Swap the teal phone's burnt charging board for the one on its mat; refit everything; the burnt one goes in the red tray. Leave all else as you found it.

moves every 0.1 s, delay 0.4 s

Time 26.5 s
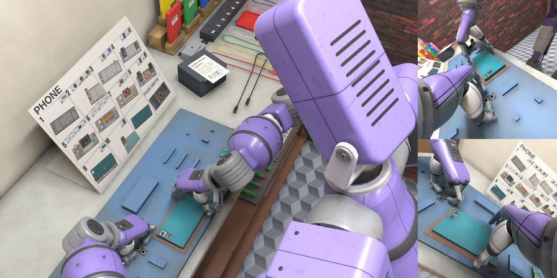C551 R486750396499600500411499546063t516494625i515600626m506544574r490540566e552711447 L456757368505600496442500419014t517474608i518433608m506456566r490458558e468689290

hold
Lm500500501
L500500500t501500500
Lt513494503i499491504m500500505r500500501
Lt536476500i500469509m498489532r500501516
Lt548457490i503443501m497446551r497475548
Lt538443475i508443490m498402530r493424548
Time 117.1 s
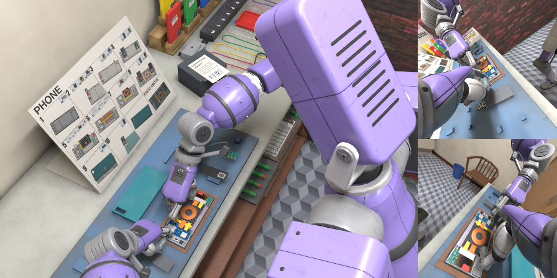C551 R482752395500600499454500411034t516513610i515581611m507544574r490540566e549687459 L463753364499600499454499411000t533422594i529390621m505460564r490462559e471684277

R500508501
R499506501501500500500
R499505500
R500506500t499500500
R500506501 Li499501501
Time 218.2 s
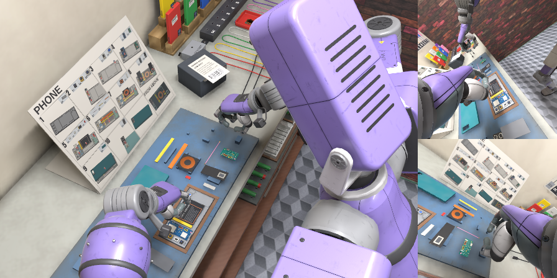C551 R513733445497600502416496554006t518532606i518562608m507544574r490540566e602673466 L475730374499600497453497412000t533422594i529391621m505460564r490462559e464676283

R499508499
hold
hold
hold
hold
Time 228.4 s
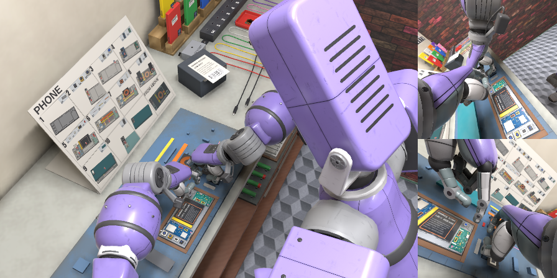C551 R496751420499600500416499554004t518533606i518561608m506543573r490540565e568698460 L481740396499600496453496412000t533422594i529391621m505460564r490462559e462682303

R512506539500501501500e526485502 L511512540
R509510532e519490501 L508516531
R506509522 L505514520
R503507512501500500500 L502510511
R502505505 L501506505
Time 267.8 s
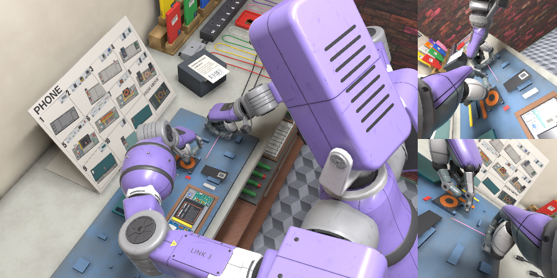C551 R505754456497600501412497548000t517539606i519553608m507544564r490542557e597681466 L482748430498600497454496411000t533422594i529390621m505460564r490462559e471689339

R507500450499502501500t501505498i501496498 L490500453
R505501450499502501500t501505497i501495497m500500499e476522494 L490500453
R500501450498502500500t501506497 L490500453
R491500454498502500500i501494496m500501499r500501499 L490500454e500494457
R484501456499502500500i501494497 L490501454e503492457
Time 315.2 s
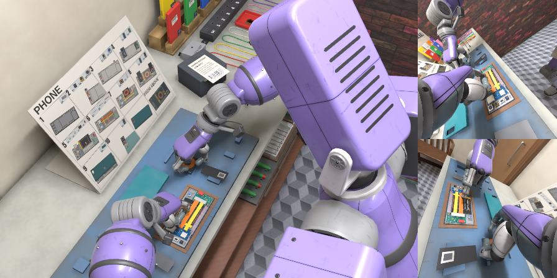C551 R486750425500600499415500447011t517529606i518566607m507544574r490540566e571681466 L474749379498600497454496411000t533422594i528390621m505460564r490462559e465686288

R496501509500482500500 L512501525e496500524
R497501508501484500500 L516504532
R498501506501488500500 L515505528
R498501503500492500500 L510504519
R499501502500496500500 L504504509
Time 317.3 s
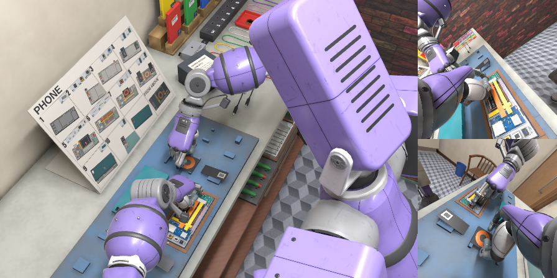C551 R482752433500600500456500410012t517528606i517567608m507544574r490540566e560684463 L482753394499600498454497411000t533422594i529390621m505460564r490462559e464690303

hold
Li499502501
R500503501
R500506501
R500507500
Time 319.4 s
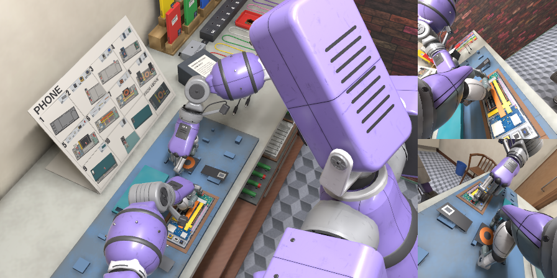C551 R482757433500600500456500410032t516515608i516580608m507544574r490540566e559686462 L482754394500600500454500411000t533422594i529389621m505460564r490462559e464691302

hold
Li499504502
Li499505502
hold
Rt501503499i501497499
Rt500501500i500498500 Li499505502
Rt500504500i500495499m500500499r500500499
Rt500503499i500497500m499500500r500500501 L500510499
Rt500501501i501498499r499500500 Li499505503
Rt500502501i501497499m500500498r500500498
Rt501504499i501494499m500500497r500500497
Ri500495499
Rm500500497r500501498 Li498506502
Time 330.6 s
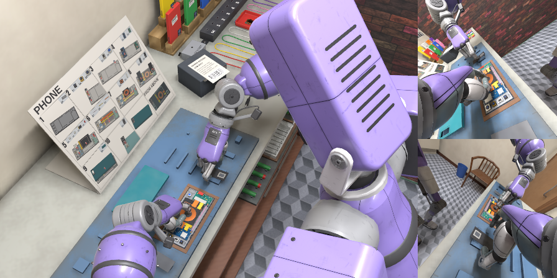C551 R502751424500600500454500411034t515513610i515581610m506544574r490540566e577680467 L474753380499600498454497411000t533422594i529390621m505460564r490462559e465688289

L501502501i500502501
hold
hold
hold
L500501500
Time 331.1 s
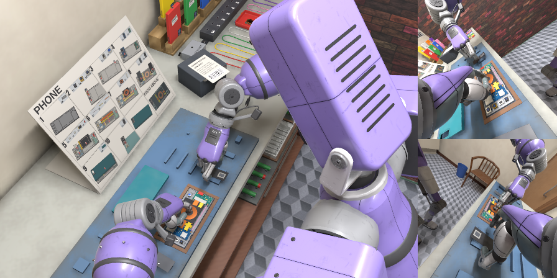C551 R502751424500600500454500411034t515513610i515581610m506544574r490540566e577680467 L475753381499600498454497411000t533422594i529390621m505460564r490462559e465688291

L499500499
L499499498
L498498497
L498499496
L498500496i500499500
L499502498
L500503499
L500504500
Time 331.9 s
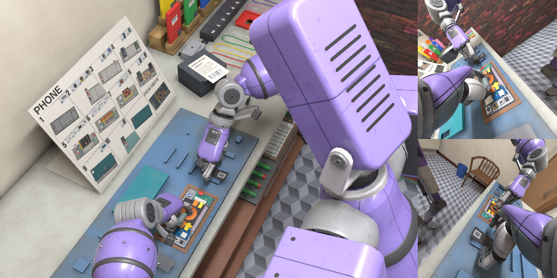C551 R502751424500600500454500411034t515513610i515581610m506544574r490540566e577680467 L475753381499600497454497411000t533422594i529391622m505460564r490462559e465688290

L500505500
L500507500
L500508500
L501509500i499501500
L501509500
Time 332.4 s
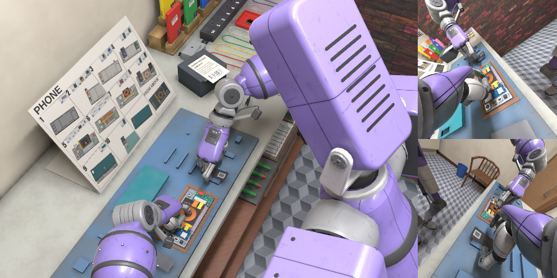C551 R502751424500600500454500411034t515513610i515581610m506544574r490540566e577680467 L474753380499600497454497411000t533422594i529389621m505460564r490462559e465688289

L500508499
L500508499i499505502
R499500500 Li499505502
Li499506502
hold
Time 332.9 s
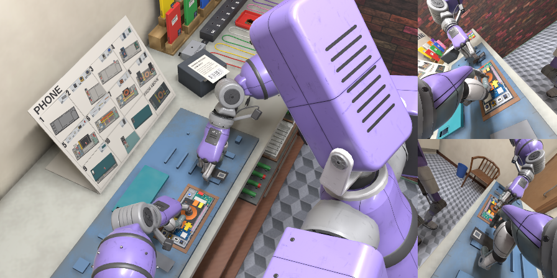C551 R502751424500600500454500411034t515513610i515581610m506544574r490540566e577680467 L474754380500600499454499411000t533422594i529387620m505460564r490462559e466689289

Li499509503
Li499509504
L500508498i499510504
L500510498i498511505
hold
Li498511505
hold
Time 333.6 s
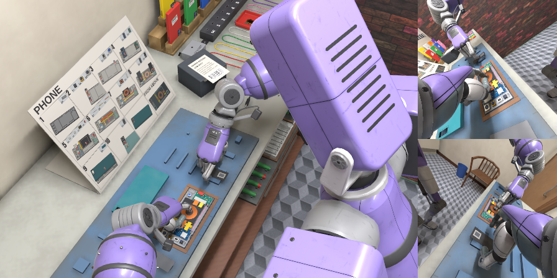C551 R502751424500600500454500411034t515513610i515581610m506544574r490540566e577680467 L474754380500600500454500411000t533422594i529386619m505460564r490462559e466689289

Li499512504
L499509498i499513504
L499506498i499514504
L499502498
L499500498i498514505
L499500498i498514504
L499501497
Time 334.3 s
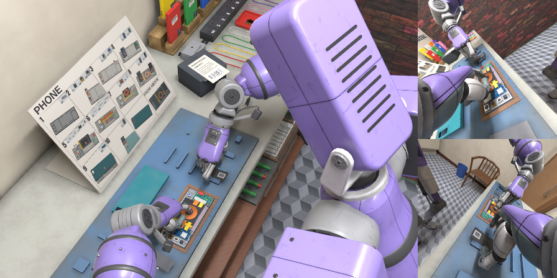C551 R502751424500600500454500411034t515513610i515581610m506544574r490540566e577680467 L474754380501600501454501411000t533422594i529387620m505460564r490462559e466689288

L498502497i499510503
L498503497
L498503497
Li500507502
Li500507502
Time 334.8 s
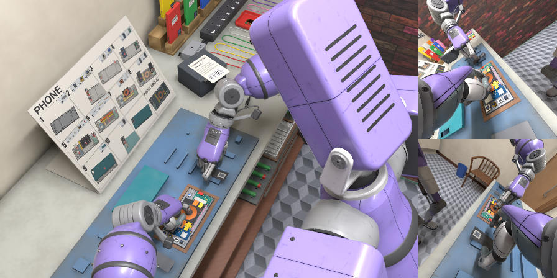C551 R502751424500600500454500411034t515513610i515581610m506544574r490540566e577680467 L474753380499600499454498411000t533422594i528393622m505460564r490462559e465688289

Li500506502
hold
Li500505501
L499503498
L499502497i500505501
L499502497i500505501
L499502497i500504502
hold
L499502497
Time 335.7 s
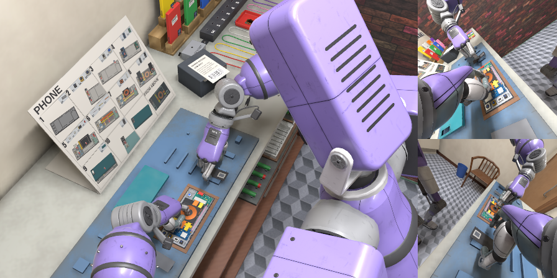C551 R502751424500600500454500411034t515513610i515581610m506544574r490540566e577680467 L474753379499600498454498411000t533422594i529392622m505460564r490462559e465688289

L499502498i500504501
Li500504501
hold
hold
R499505500t501502497i501497497 L499498499i500504501
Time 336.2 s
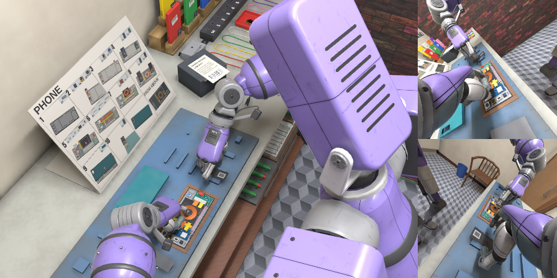C551 R502751424500600500454500411034t515513610i515581610m506544574r490540566e577680467 L474753378499600498454497411000t533422594i529391622m505460564r490462559e465688288

R498510501t501504497i501495497 L499494498
R499511501t501504497i501495498 L496491493e498491493
R500509500t500501500i500499500 L493490487i500497499
R501508500t501505499i501496499m500500499r500500499 L490493479i500496499
R500506500t500502500i500499500m500499500r500500501 L488496475
R500504500t501505499i501495499m500500499r500500499 L490500481
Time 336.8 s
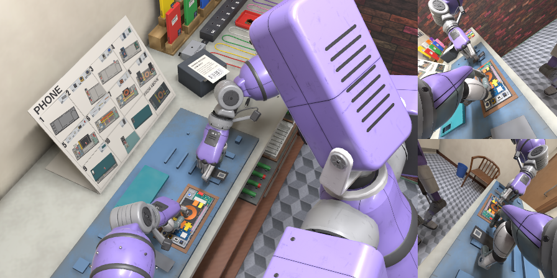C551 R501753424500600500454500411032t515514608i516579609m506544574r490540566e576681467 L473752378499600497454497411000t533422594i529394622m505460564r490462559e465687287

Rt500500499i500500501m500500501r500500501 L494501490
R500501500t500499500 L497501496
Rt500499500i500502500
hold
hold
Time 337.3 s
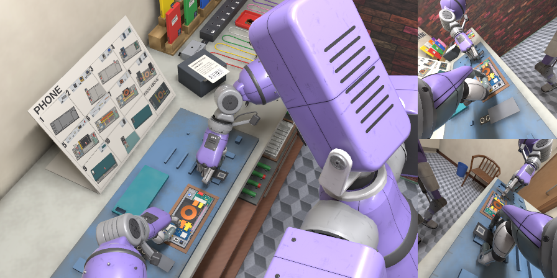C551 R501757424500600500454500411024t516520607i516574607m506543574r490540566e576683467 L469749369498600497454496411000t533422594i529391622m505460564r490462559e467684279

hold
Rt500504500i500495500
hold
Rt500505500
Rt501503500i501495500
hold
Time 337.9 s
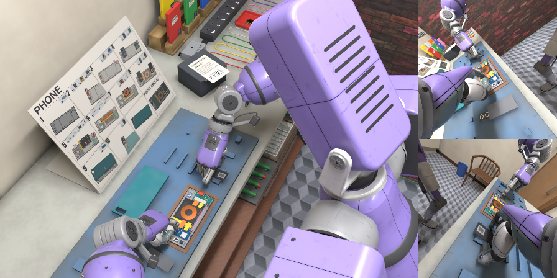C551 R501757424500600500454500411024t516520606i517574607m506544575r490540566e576683466 L467749367498600497454496411000t533422594i529391622m505460564r490462559e467684278

Rt501502500i501495500
Rt500498500i500499500
Rt500502499i500497499m500500498r500500498
Rm500500497r500500497
Rt500504499i500496499m500500497
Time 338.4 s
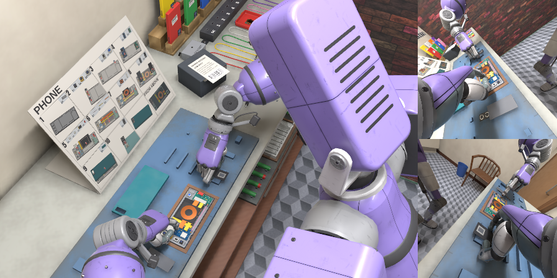C551 R501757424500600500454500411015t517525606i518567608m506544575r490540566e576683466 L467749367498600497454496411000t533422594i529391622m505460564r490462559e467684278

Rm500500497r500500497
Rm500500497
Rm500500497r500501498
R500500500
R500498500
R500496500
R500494500
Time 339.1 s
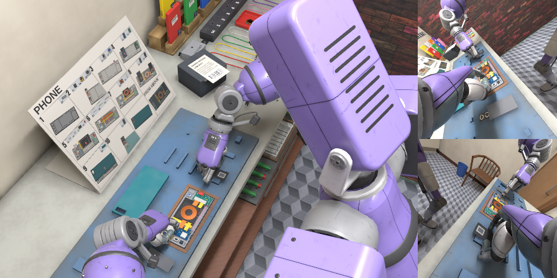C551 R501757424500600500454500411014t517526606i517566608m506544570r490540562e576683467 L467749367498600497454496411000t533422594i529391622m505460564r490462559e467684278

R500492500t500503499i501495498r500500499
R500491500
R501492500
R500494500
hold
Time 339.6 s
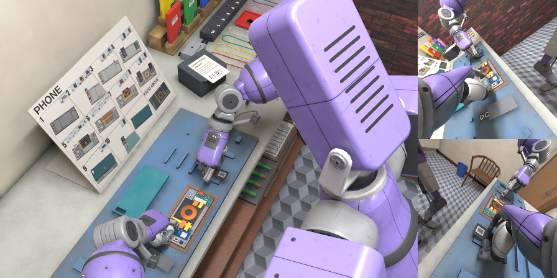C551 R501756424500600500454500411013t517527606i517566608m506544568r490541561e576682467 L467749367498600497454496411000t533422594i529391622m505460564r490462559e467684278

hold
R500500500
hold
hold
R493500488501500501500e491498499
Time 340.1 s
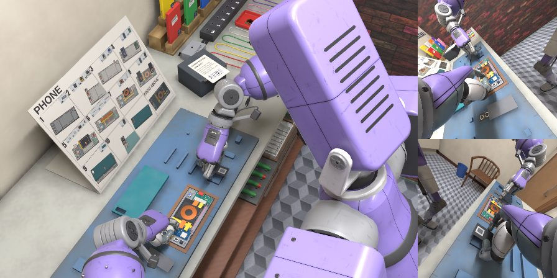C551 R501752424500600500454500411012t517527607i518565607m506544568r490541560e577681467 L467749367498600497454496411000t533422594i529391622m505460564r490462559e467684278

R486500474502500502500e481501497
R480502463502500502500e472504495
R477506458502501503500e466507492
R482506469502501503500
R491505483501500502500 L500500500
R497503493
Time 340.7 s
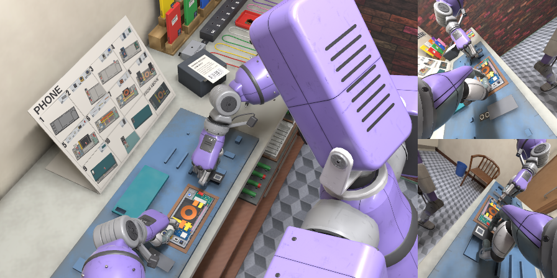C551 R497752417498600502454501411012t517527607i518565607m506544568r490541560e573681466 L467749367498600497454496411000t533422594i529391622m505460564r490462559e467683278

R500501499
hold
hold
hold
R500502500
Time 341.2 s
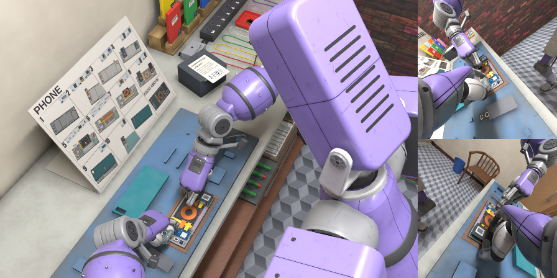C551 R490754405495600504453501412012t517527607i518565607m506544568r490541560e561684463 L467749367498600497454496411000t533422594i529391622m505460564r490462559e467684278

R500504501501500500500
R500504501
R500503500
R500502500
R500502500
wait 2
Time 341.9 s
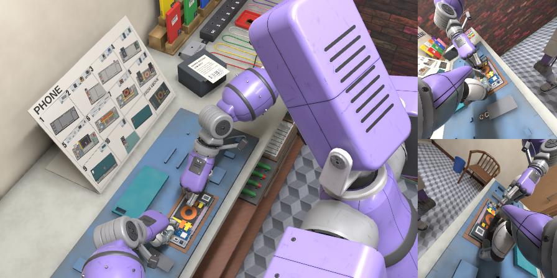C551 R491756405495600505453502412012t517527607i518565607m506544568r490541560e561684463 L467749367498600497454496411000t533422594i529391622m505460564r490462559e467684278

hold
R500501500
hold
R500501499
R500502499
hold
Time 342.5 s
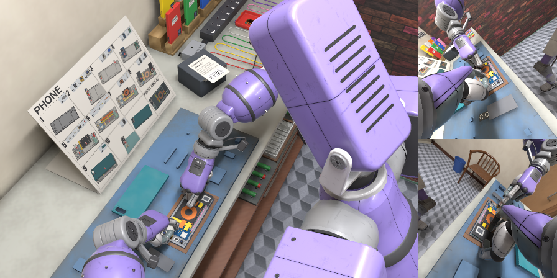C551 R491756405495600505453502412012t517527607i518565607m506544568r490541560e561685463 L467749367498600497454496411000t533422594i529391622m505460564r490462559e467684278

R500502500
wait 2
Rt500502499i500498499
R500501500t500500501i500499500
Rt500499500i500501500
Rt500497500i500502500
Rt500496500i500503500
R500500500t500496500i500504500
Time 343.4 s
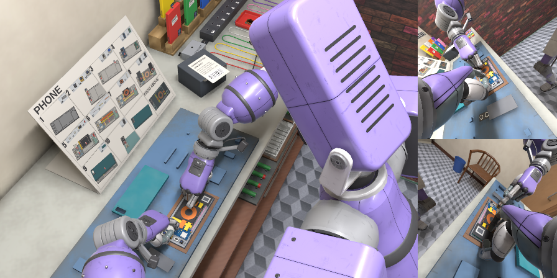C551 R490757405495600505453502412012t517527606i518565607m506544568r490541560e561685463 L468749367498600497454496411000t533422594i529391622m505460564r490462559e467684278

R500499500t499492501i499509500m500500502r500500502
R500497500t499496500i498510501m500500504r500499504
R500494500i499506500m500500505r500499504
R500492501500501500500i500501501r500499503
R500492505500505499500i500498500m500500502r500500502
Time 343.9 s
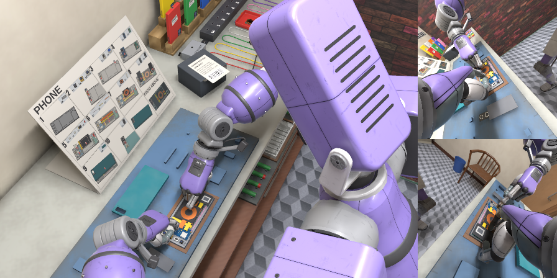C551 R490757405495600505453502412018t517523606i518568607m506544568r490541560e561685463 L468749367498600497454496411000t533422594i529391622m505460564r490462559e467684278

R500491510499510499500m500500501
R500491516499514500500
R501492519499517500500 L501500502
R502495519498518499500 L506500511
R501498520498518499500 L512500523
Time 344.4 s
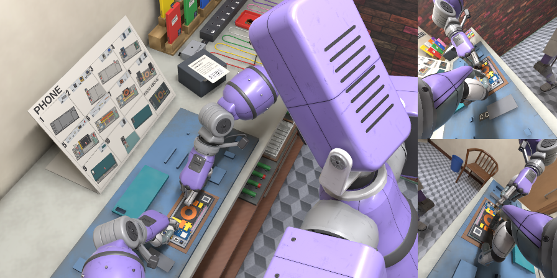C551 R491753407496600505449502414025t516519606i516575608m506544574r490540565e562683464 L467749367498600497454496411000t533422594i529391622m505460564r490462559e467684278

R501499521499518500500 L518500534
R501499520499518500500e514495503 L520500540e492504536
R501498519498518499500 L519501538e494504535
R501496519498517500500 L516502532e497504530
R501496517499516500500 L513504522e498504522
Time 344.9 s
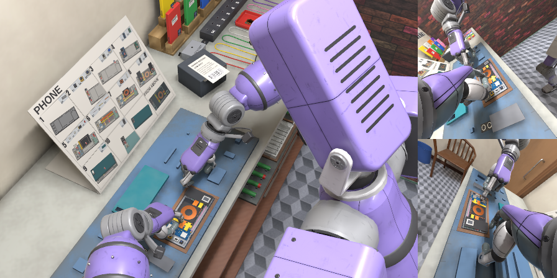C551 R491750416498600503426501433024t516519606i516574608m506544574r490540566e571681466 L470749372498600497454496411000t533422594i529391622m505460564r490462559e466685282

R501496515499513500500 L508504514
R501498510499509499500 L503505506
R500498506500506500500 L500505502
L500506500
L500505500
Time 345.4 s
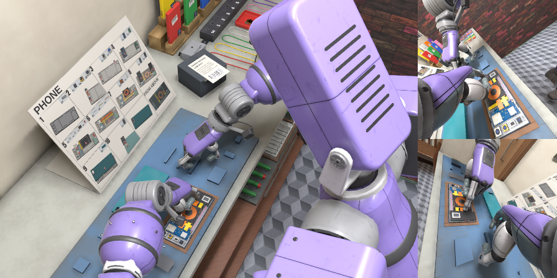C551 R492749427499600500407500463024t516519606i516574608m506544574r490540566e578679467 L480750391498600496454496411000t533422594i529391622m505460564r490462559e463687299

hold
hold
hold
L500505499
L500507499
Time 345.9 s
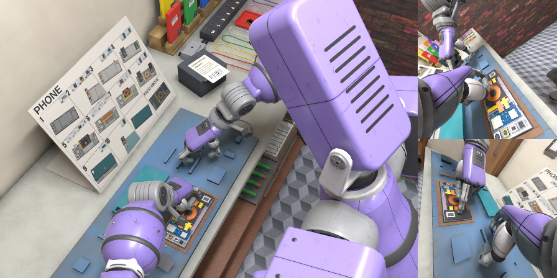C551 R492748429499600500405499470024t516519606i516574608m506544574r490540566e580679468 L480752392498600497454497411000t533422594i529390622m505460564r490462559e464689301

L500508499i500499500
R500500501 L500509499
L500510499
L500510499
L501510499
L501510500
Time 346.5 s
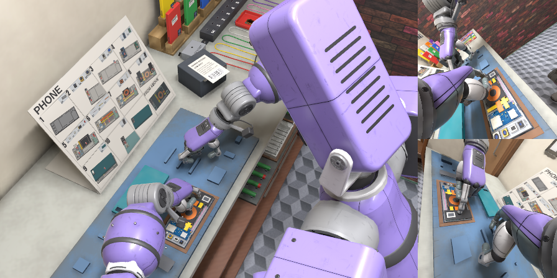C551 R492748429499600500405499470024t516519606i516574608m506544574r490540566e580679468 L480753392499600499454499411000t533422594i529390621m505460564r490462559e464690300

Li499501500
hold
Li498501500
hold
Li498502500
